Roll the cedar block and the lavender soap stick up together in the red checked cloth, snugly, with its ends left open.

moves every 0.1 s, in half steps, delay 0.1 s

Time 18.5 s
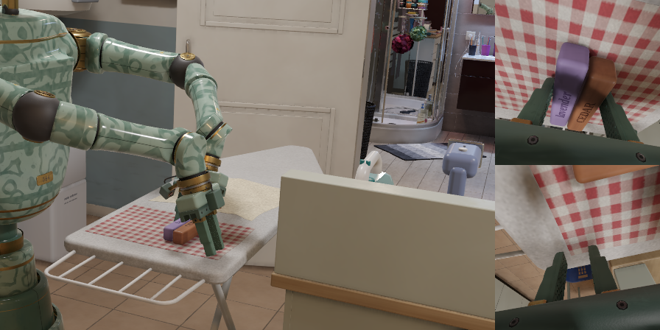C515 R494634583534593485539501592028e410565564 L478634617483591462592501461055e465560701

hold
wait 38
L498498501499500498515
hold
L498498501500500500500
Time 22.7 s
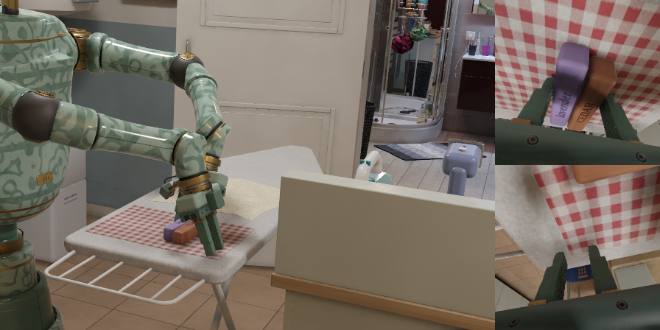C515 R494634583534593485539501592028e410565564 L478634617484591461592500461070e465560702

hold
L501496502
L503478512
L509458518500498500497
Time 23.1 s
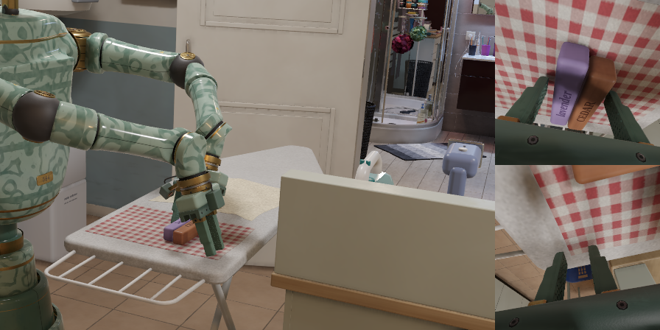C515 R494634583534593485539501592028e410565564 L478631618484591461592500461070e466558703

L520450521500484500500
L528456519501466502492
L539474512502442501500
L550492507504422501492e498448492
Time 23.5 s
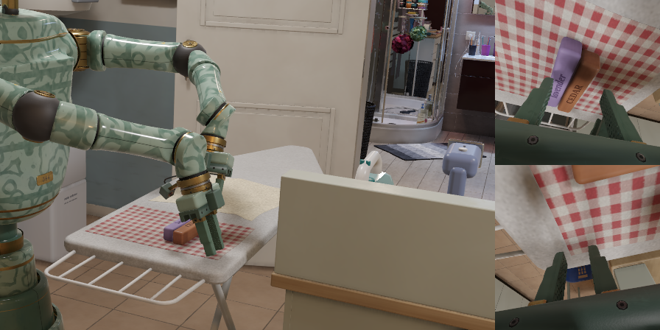C515 R494634583534593485539501592028e410565564 L484624622494591459599501487059e466550708

L552498503502414499500
L553498504502412499493
L552500507502412501500e492476463
L552500507502412501493e494500469
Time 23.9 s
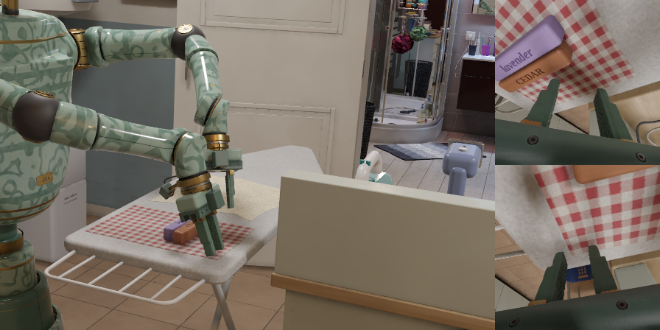C515 R494634583534593485539501592028e410565564 L496624623519592466586501550044e465541702

L546504508502414501500e495512464
L541506508502420501494e493516458
L538518504502442499500e494528460
L535530501502464499497e493536465
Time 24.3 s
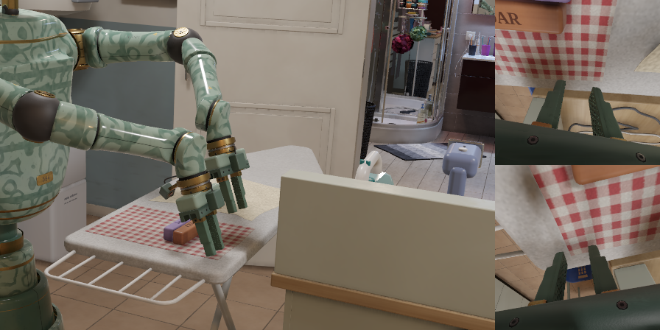C515 R494634583534593485539501592028e410565564 L506626624533593482546501589031e463545694

L529538499500482500500e492536471
L520538497
L510522499
L502506499
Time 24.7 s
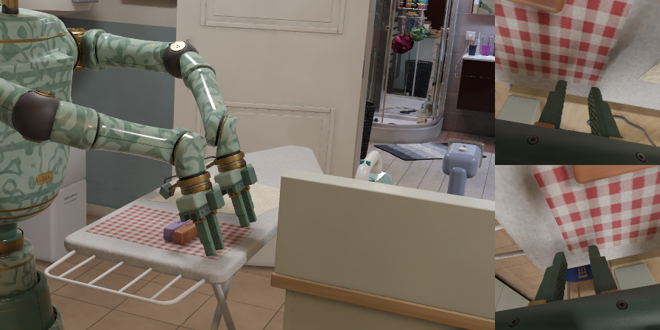C515 R494634583534593485539501592028e410565565 L511634624534593485539500592028e462552689

hold
hold
hold
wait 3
R505500503 L501500502
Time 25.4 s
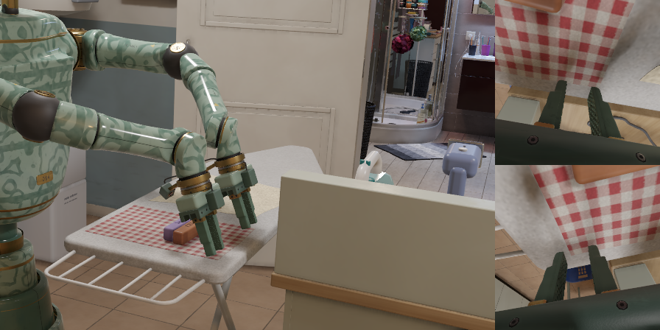C515 R494634583534593485539501592028e410565565 L511634624534593485539500592028e462552689

R512504507 L503502503
R513504509 L505506505
R510500508 L503506503
R505500503 L502504501
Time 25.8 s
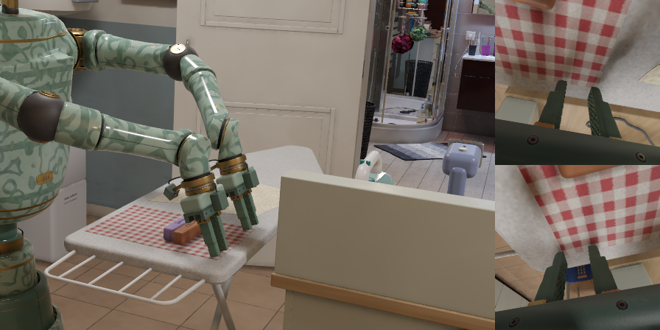C515 R496635584534593485539501592028e411566568 L512635624534593485539501592028e462553690

L502504499
R500500500 L500504500
R500500500 L500504500
R500502500 L500504500
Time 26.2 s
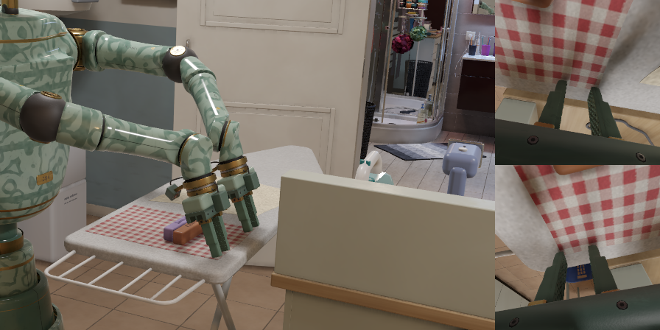C515 R497635584534593485539501592028e411567569 L512636624534593485539500592028e462554689

L499504498
R501500502500500500491 L499504498500500500490
R501500504 L499504496
R503500505500500500483 L498504494500500500490
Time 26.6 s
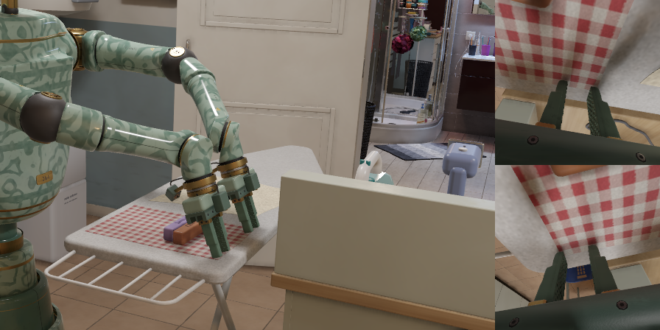C515 R497635585534593485539501592019e412567569 L512636624534593485539500592018e462555689

R503500505 L496504493500500500492
R502498506500500500496 L496504493500500500492
R502498506 L496504493500500500497
R503500503500500500495 L496504493
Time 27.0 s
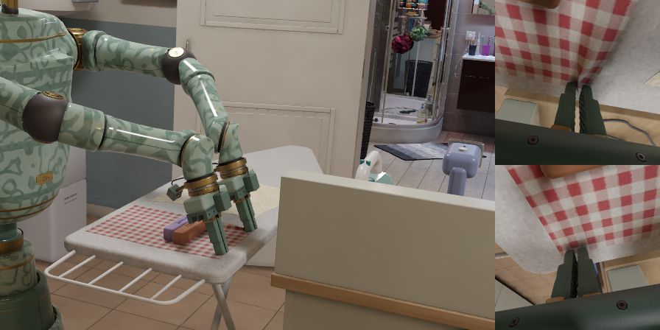C515 R497635586534593485539501592004e412567570 L512636623535593486538500592004e461555687

R502502501 L497506497500500500495
hold
R500502500
L498504499
R500504500
L499506498
hold
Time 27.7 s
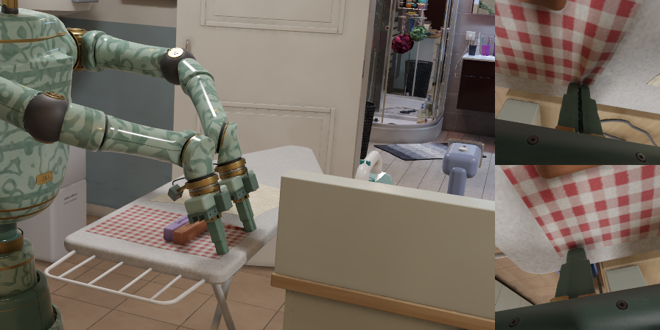C515 R498636586534593485539501592000e413567571 L512636622535593486538500592002e461555687

R502504499
hold
hold
R497494503502500499528
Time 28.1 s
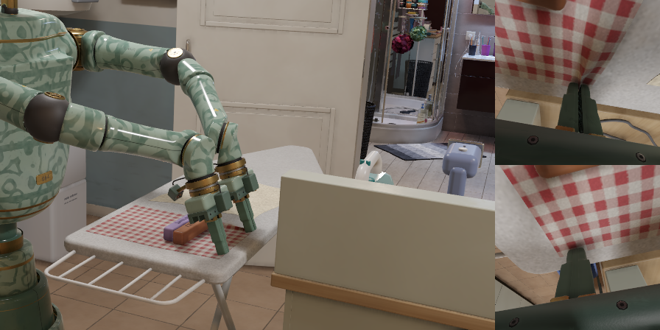C515 R498636586534593485539501592000e413567571 L512636622535593486538500592002e461555687

R491488506
R493490504
hold
hold
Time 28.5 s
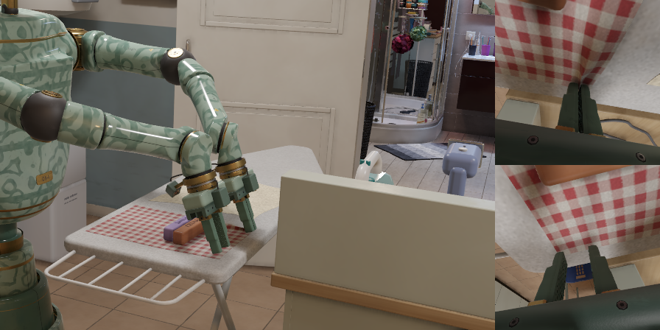C515 R497634587534593486539500592028e412566569 L512636622535593486538500592002e461555687

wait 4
R502502501
R502504501
R502504501
R502504499
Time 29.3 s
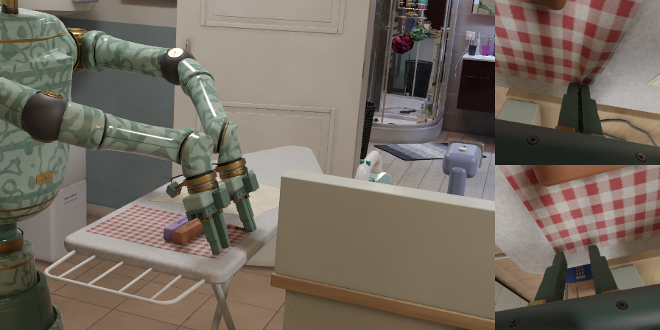C515 R497635587534593486539500592028e412567570 L512636622535593486538500592002e461555687

hold
hold
R500502500
hold
R502502499
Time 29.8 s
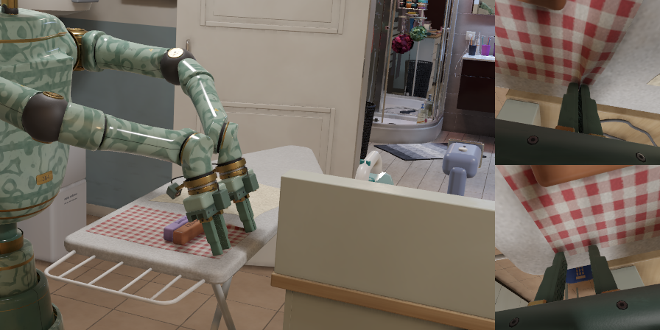C515 R497635587534593486539500592028e412567570 L512636622535593486538500592002e461555687

R502502501501500498491
R503502503
R501500504500500500491
R503502505
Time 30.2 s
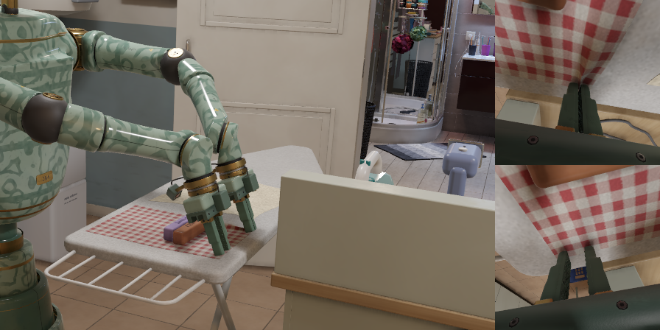C515 R497636588535593486539499592010e412567570 L512636622535593486538500592002e461555687

R503504505500500500496
R503504505
R503504503500500500495
hold
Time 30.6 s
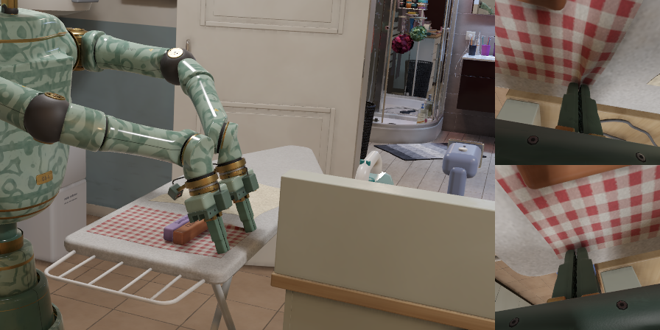C515 R498636589535593486539499592000e413568572 L512636622535593486538500592002e461555687

hold
hold
R501506502
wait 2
R498498501501500502526
R497496503501500502540
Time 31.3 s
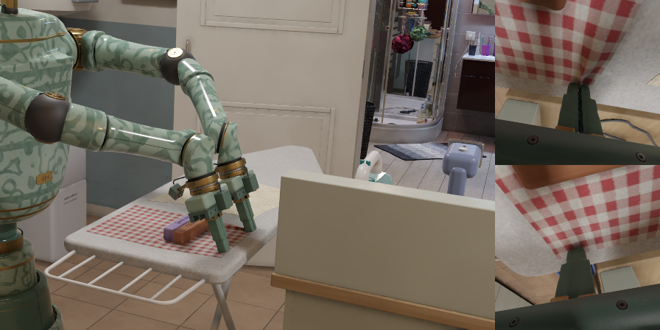C515 R498636589535593486539500592000e413568572 L512636622535593486538500592002e461555687

R499494502500500500540
R498492501500500500500
R498492499
hold
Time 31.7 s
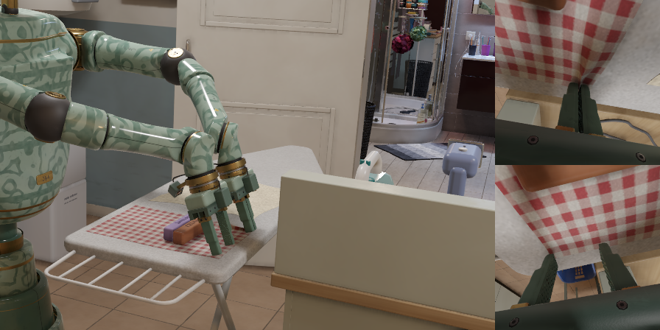C515 R498634590534593486539500592053e413567571 L512636622535593486538500592002e461555687

R500500500
hold
hold
R502504499
R504506499
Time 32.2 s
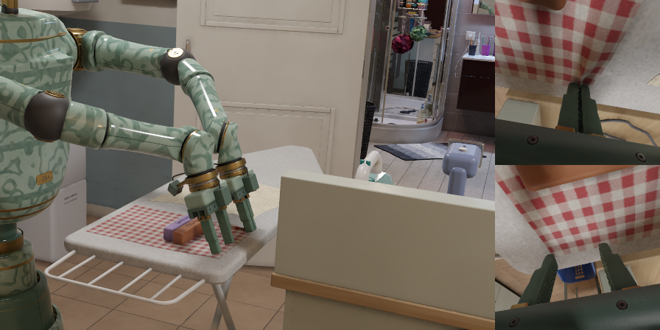C515 R498635589534593486539500592053e413567571 L512636622535593486538500592002e461555687

R504506501
R502504501
R502504499
R502506499
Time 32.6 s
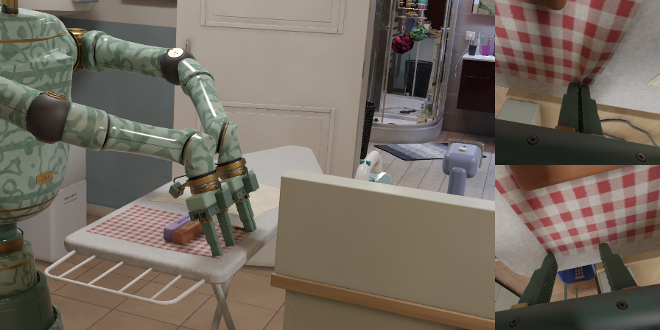C515 R498636589534593486539500592053e413568572 L512636622535593486538500592002e461555687

R502506499
R502506499
hold
hold
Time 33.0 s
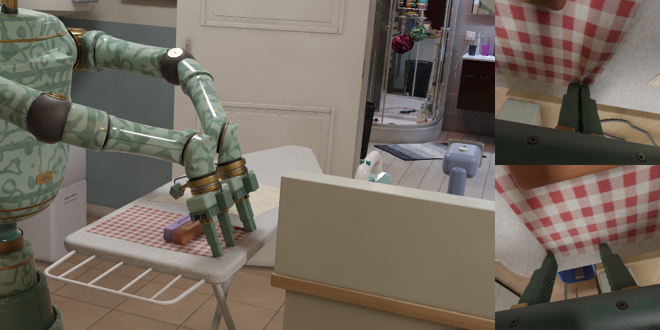C515 R498636589534593485539500592053e413568573 L512636622535593486538500592002e461555687

hold
R502508499501500502490
R502508499500500500490
R500506500500500500500
hold
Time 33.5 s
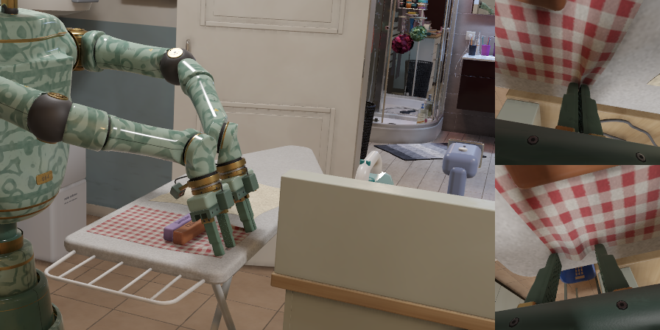C515 R499636590534593485539500592043e413568573 L512636622535593486538500592002e461555687

R499508498500500500495
R502508499
R500508500501500502492
hold
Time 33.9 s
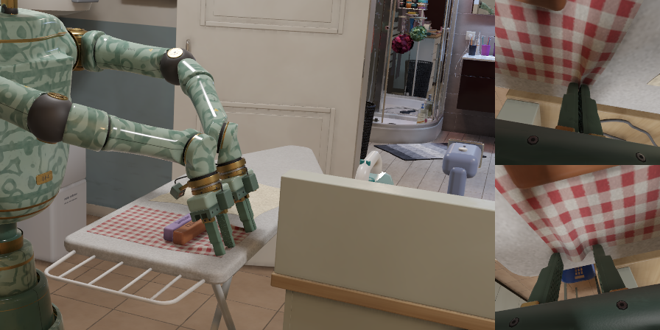C515 R499636590534593486539500592031e414568574 L512636622535593486538500592002e461555687

R500508500500500500493
hold
R500508500500500500493
hold
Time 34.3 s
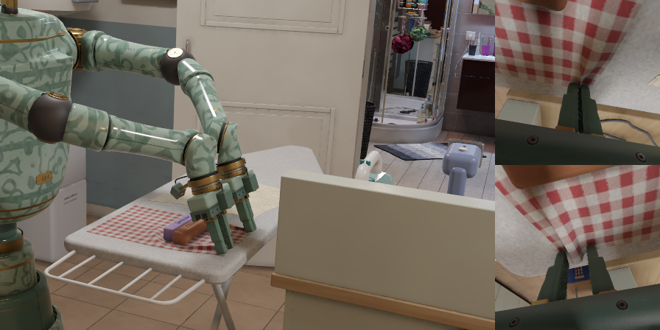C515 R499636590535593485539500592018e414568574 L512636622535593486538500592002e461555687

R500508500501500502493
hold
R500508500500500500496
hold
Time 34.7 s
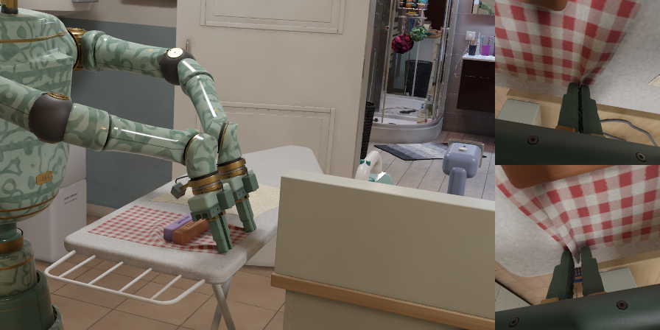C515 R499636590534593485539500592004e414568574 L512636622535593486538500592002e461555687

R500508500500500500495
hold
hold
hold
R496490499 L494486502501502502500
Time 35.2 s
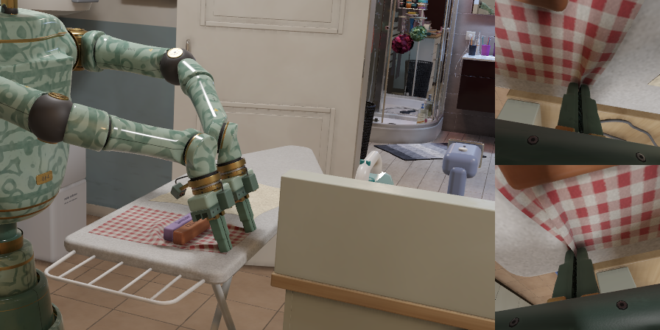C515 R499636590535593485539500592002e414568574 L512636622535593486539500592002e461555687

R488470501 L488468503
R475448507 L478448510
R460438513 L463438516499500498500
R443442519497502495500 L444442523498500492500
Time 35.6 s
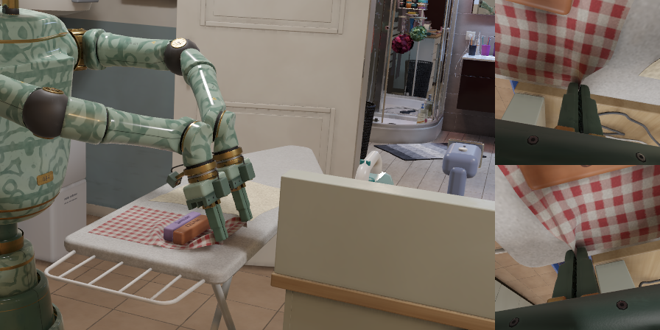C515 R493625592536592485539500592002e411562567 L505625624536592484539500592002e463546692

R430456523494502487500 L433456526494500487500e505440550
R424476525490500480500 L427476528493500481500e505462548
R424494525489500476500 L427496530491500475500e507492542
R435516520486500473500 L439516527488500470500e508520523
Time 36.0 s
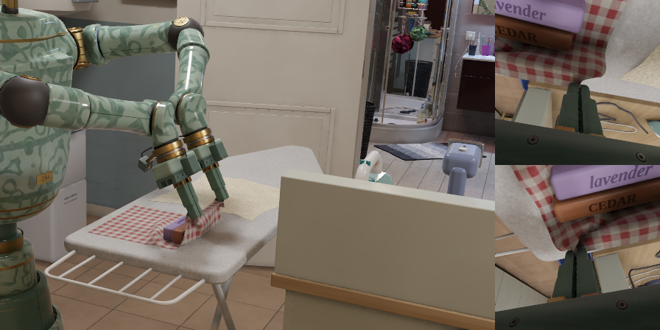C515 R479620598548585480539499592002e405557556 L491621629547586479540500592002e464537702

R452528515486500471500 L453528519485498469500e506532509
R470532510486502473500 L470530512488500470500e507552502
R481526505489502476500 L483526507489500476500e506560507
R490518503494500487500 L491518506494500487500e503542505
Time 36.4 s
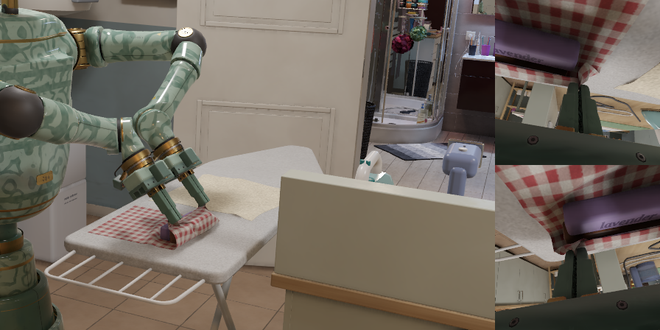C515 R471626600565571473539500592002e403564554 L484626632564572472540500592002e466547704

L499504502498500494500
hold
R498502499
R498502499500500500521 L501502502500498500518
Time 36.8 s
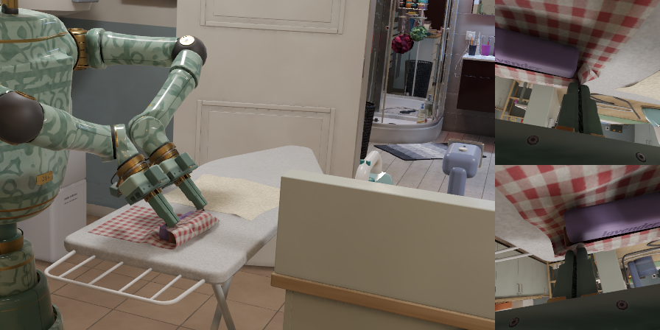C515 R471627600566570473539499592002e403565554 L484627632566570471540500592002e466549704

R495500491 L502502508
R493494483501500502510 L503498512502500501511e503508520
R494480485503500510500 L505482509505500511500e502488522
R496466493505496517505 L503470505509504518509
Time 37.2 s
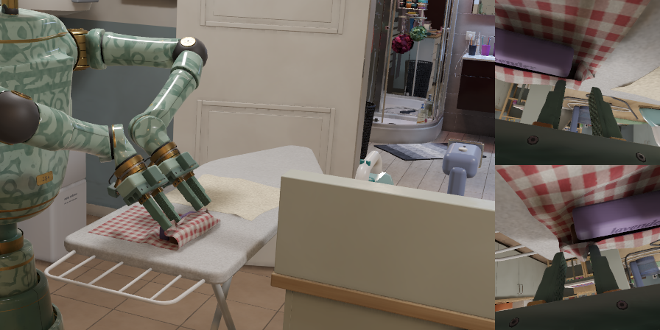C515 R470625597564572473539500592030e401562552 L485626634563573473539500592030e466548707

R499466502505478517500 L499474496510524514500
R501476510501456512506 L495488489508546508512
R504482514498436509500e468474465 L493496481507564504500
R504482515498426509506 L492500479509574504512
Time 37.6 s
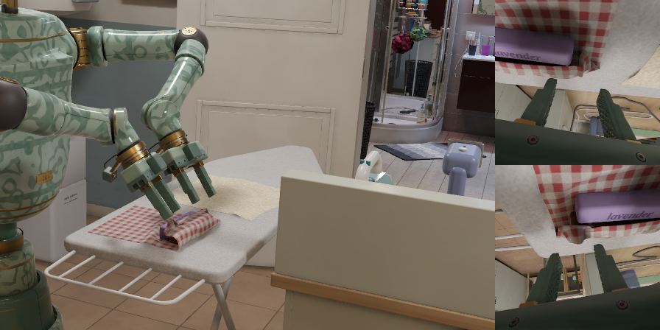C515 R470619599561579493509502600041e396556546 L484622632547579461566498575051e466543714

R500480516498424509500 L492500479509576504500e495464514
R500480515498426507506 L490500480509576504511e493454488
R499484513498436507500 L489500482507566502500e491452473
R501488510497448505500 L494498485505552503500e494474479
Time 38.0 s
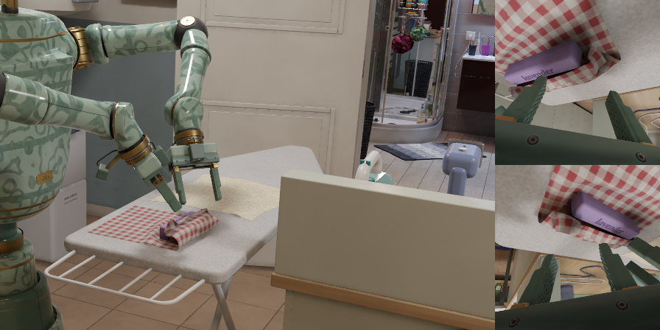C515 R471616602552583522457503590053e392550542 L482623627519583448595497530074e465535713

R498488509497452505500 L497498488504544501500e504520507
R498486509497450505506 L493500488504548501511e511560520
R497486511498442507500 L489502489507558502500
R497488511498440507503 L489502489507562504506
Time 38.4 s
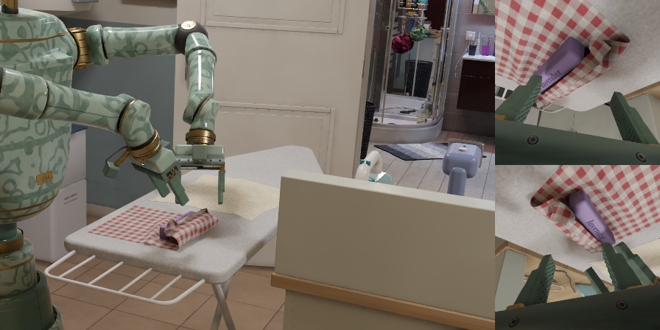C515 R470613604536586537425502567059e392550543 L481623624498585448600497492085e466544715

R496488509499448504500 L489500490505552505500
R493490506499462504500 L490498494503538503500
R495492503499476502500 L493498496502524499500
R497496503500486500500 L494512491502512499500
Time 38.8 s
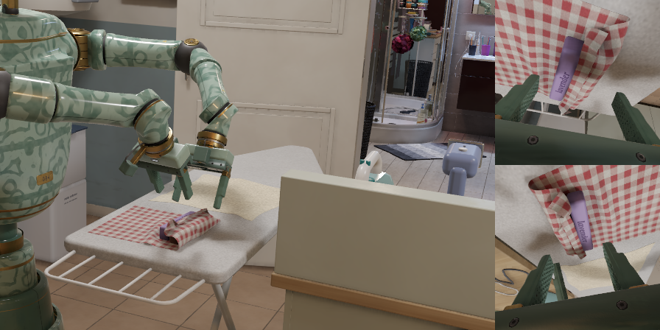C515 R470611605521587545409500541062e395552545 L479623623481587454593500462091e467552712

L491534482500504500500
R500500500 L486552473
L488554470
L489542476500500500497e494522469
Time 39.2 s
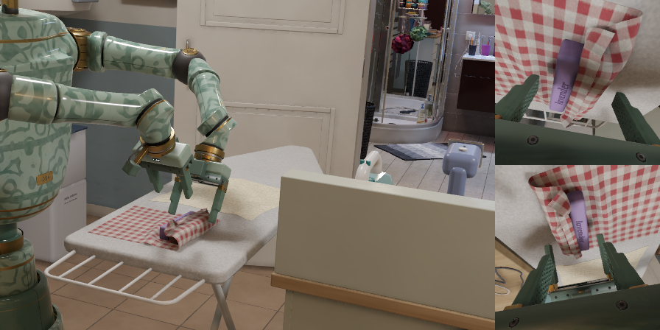C515 R470611606519587546408500539062e396553545 L477632617480587455592501460091e466559705

L493526488
L497512495
L498502499499500498462
hold
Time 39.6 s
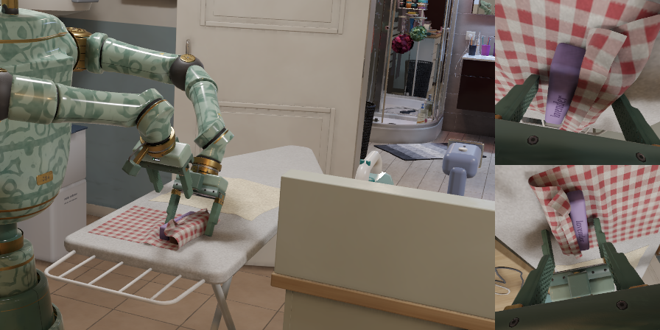C515 R470611606520587546408500539062e396553545 L476636616480587455592501460079e465561703

hold
L502502499500498500500
hold
R500498500501500502500 L500500500498500494495
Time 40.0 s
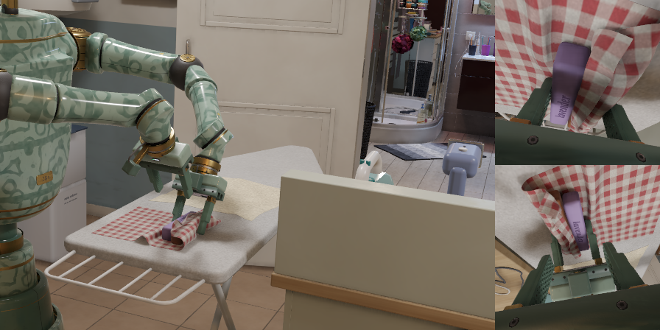C515 R470611606520587546408500539062e396553545 L476636615480587455592501461056e465561703

R500498500502500506500 L499498502494500487500
R502500499503500510500 L499494502490500478500
R504502499506500515500 L497494503487500468500
R504504499508500521500 L495492503486500462500e502436501
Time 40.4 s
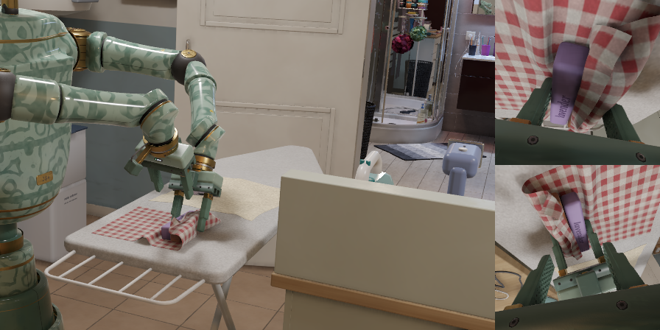C515 R470611605513587548408492539062e398554548 L476634616493586449591484461056e466556706

R504506501508500521500 L493494506486500464500e499434496
R504506501507500519500 L488498507487502468500e501476510
R502506501507500517500 L485498506488502470500e504532538
R501504504506500515500 L487498506486502471500e503570551
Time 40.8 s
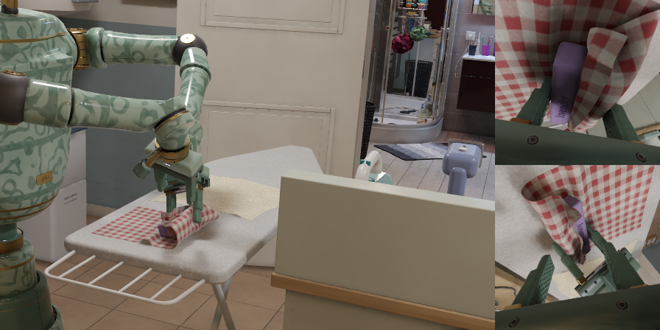C515 R471612605500585553411476538062e403556553 L474632616514579441583458464056e467550709

R501504504506500515500e516520523 L491498505486500471500e497584552
R501508504507500517500 L491496505485500467500e490588548
R500512506510500520500e521530532 L487494506479500454500e482600548
R497520513510500520500e520538536 L485488506474500443500
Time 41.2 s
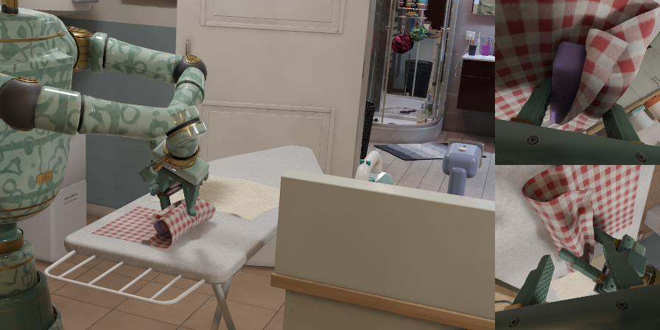C515 R471614607489580558415462536062e407560559 L472630617534565432568433470056e465568720

R494530522507500517500e515538533 L485484506475498447500
R487536530505500511500e506540523 L488482503480498458500
R483552544e496554518 L494486502487500476500
R482562550e494554516 L496492501496500493506
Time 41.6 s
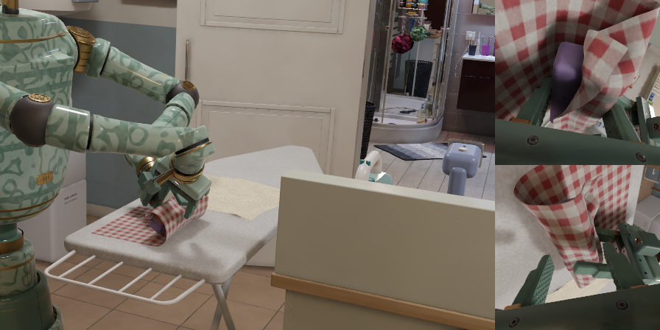C515 R469623613482577562419453534062e408571565 L470627618551542425544412481056e460582725

R487546537
R492522515500500500469
hold
hold
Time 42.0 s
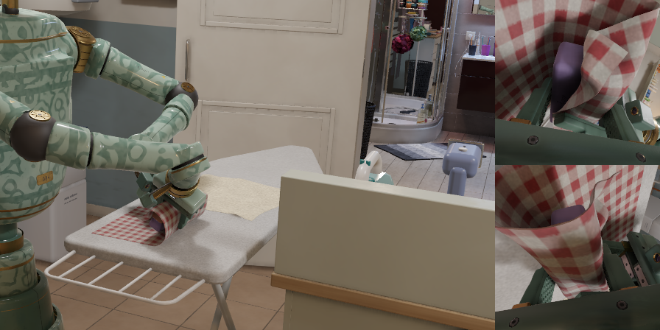C515 R467630618481576562419453534034e408575566 L471627618551542425543412481056e460582725

hold
L496498501498502501520
R499500498498502501495
L496498501
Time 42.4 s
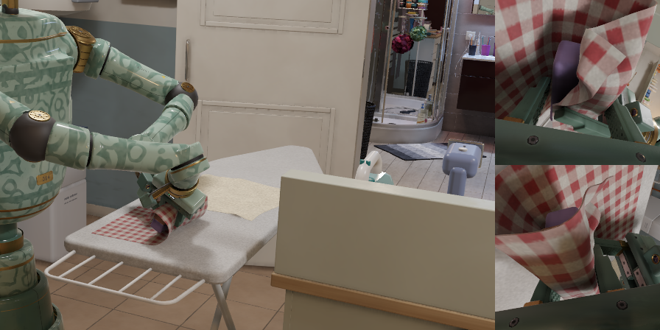C515 R467630618481577561419453535034e407575566 L471626618551541424543412482075e460582725

hold
R500498500499500498500 L493502506
R500502500498500492500 L479492528
R500506500494500485500 L465478553503500503500
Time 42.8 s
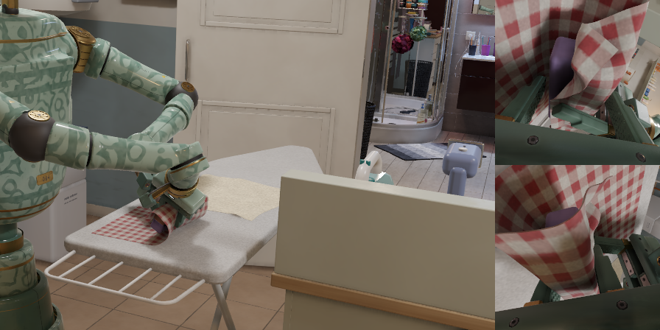C515 R467630618483578561418455535034e407575565 L469625620551541424543412481076e460582728

R502514499488500470500 L467464556510500520500
R501522498482500455500 L479460545517500541510
R503518495478500448500 L494466524525500553500
R505510495477500446500 L506472509529500561500e527376486
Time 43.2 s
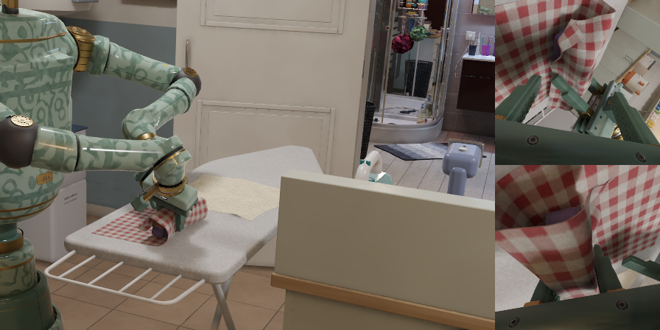C515 R468634618513587548408492540034e400577555 L464617630534565432568433470086e463568735

R505510497478498448500 L516474504529500563500e521364472
R505506497479500452500 L521476501526498559500
R505504497479500454500 L526482495523498554500e505428464
R505502497479500454500 L528486488522498550500e505484464
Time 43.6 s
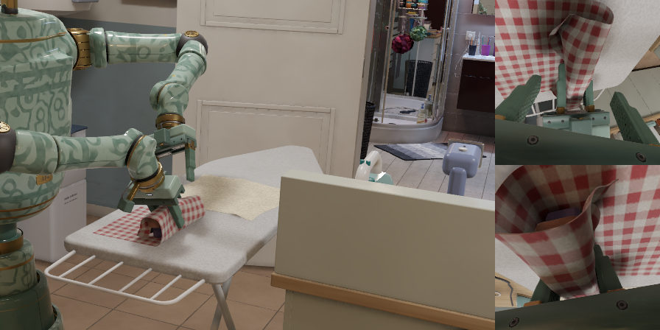C515 R468633617541584536411527537034e392578549 L468614630506583444587469463086e465545728

R507502496481500451500 L525492487522498552500e508532459
R509500495478500448500 L523504486524500560500e507554440
R509496495477502444500 L524510483526500566500
R509496494477502444500 L520514482525500564500
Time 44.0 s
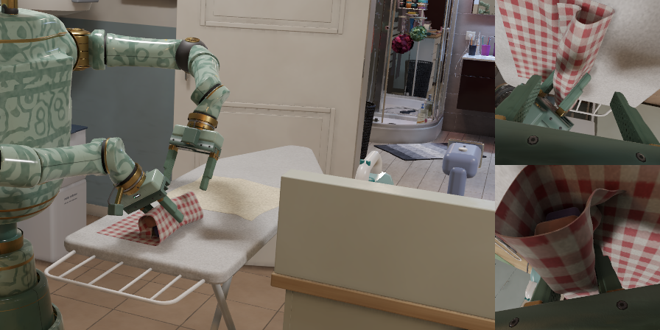C515 R470632617570567525429564530034e385588548 L474614627467586460591516461086e467554714

R505498495477502446500 L512522482523500556500e484558386
R505496495480502456500 L497532482517498539500e480562410
R501496498486502471500 L480540487509498518500e484550457
R501496498491502482500 L469544485e489544489
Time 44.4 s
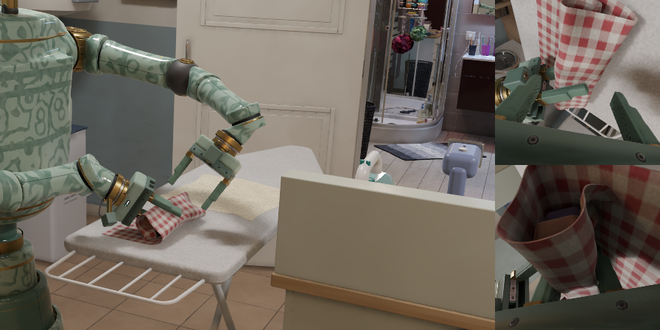C515 R470631617588544517454586520034e377598551 L473621623442576470581547465086e463566696

L462550483e489550497
R500500500 L466544482e489544497
L480526489
L491510496500500500468
